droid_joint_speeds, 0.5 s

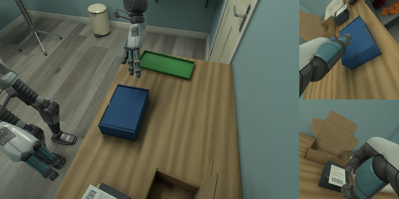R joints 66 78 -64 138 11 -76 93, 602 -354 1002, 37 -7 -93, 86 -36 37, 34, tips 22 34 152, 30 83 153, 6 93 154. L joints 113 57 -109 101 111 -39 -53, 708 211 944, 17 2 -98, -16 99 -1, 35, tips 72 -128 92, 37 -177 120, 6 -190 126. Torso joints 495. Base. Camera 915 -473 1529, -14 61 -78, 97 22 0

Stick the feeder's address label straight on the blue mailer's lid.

[-0.39, -0.09, -0.21, -0.25, -1.66, 0.03, 0.47, 0.66, 0.000, 0.000, 0.000, 0.000, 0.000, 0.000, 0.000, 0.000, 0.000, 0.00, 0.00, 0.00, 0.00, 0.00, 0.00, 0.00, 0.70, 0.000, 0.000, 0.000, 0.000, 0.000, 0.000, 0.000, 0.000, 0.000, 0.000, 0.000, 0.000, 0.000]
